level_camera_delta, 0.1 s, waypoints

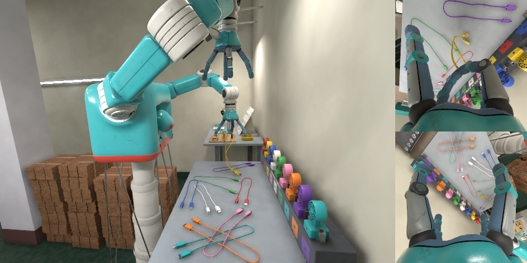R 97 -44 654, 0 100 0, 5 0 100, 126, tips 0 -73 123, 72 0 123, 0 72 123, -72 0 123. L 168 229 1056, 0 100 -1, 41 0 91, 0, tips 0 3 111, 85 0 118, 0 -6 111, -76 0 122. Base. Camera 465, -1 19 98, 100 5 0

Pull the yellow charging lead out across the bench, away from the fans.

R500500500500500500500 L412547502500551500501t500478473i501500499m500530458r499500500 B500500500
